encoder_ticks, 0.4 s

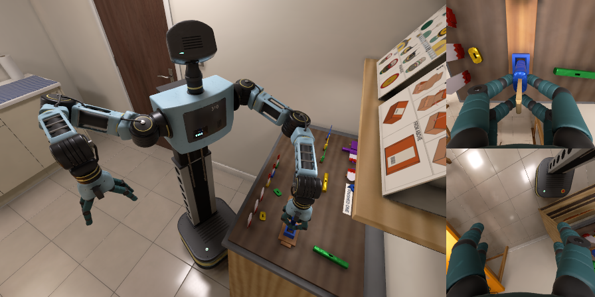R joints 64 135 -48 135 -61 92 97, 224 -432 1195, 0 0 -100, 0 100 0, 112, tips 19 -66 131, 19 66 131, -19 66 131, -19 -66 131. L joints 75 17 -82 67 -104 88 74, 552 78 990, -1 0 -100, 91 42 0, 15, tips 19 15 130, 19 -16 131, -19 -6 128, -19 6 128. Torso joints 808. Base. Camera 725 -353 1725, -62 43 -66, 60 80 -3
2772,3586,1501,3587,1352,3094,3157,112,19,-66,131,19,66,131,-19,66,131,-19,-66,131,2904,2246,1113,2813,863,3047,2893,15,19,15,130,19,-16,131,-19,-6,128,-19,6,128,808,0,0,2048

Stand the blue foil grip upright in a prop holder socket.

2772,3585,1500,3586,1352,3094,3156,112,19,-66,131,19,66,131,-19,66,131,-19,-66,131,2903,2245,1112,2811,859,3041,2893,0,19,5,126,19,1,124,-19,0,125,-19,0,125,808,0,0,2048
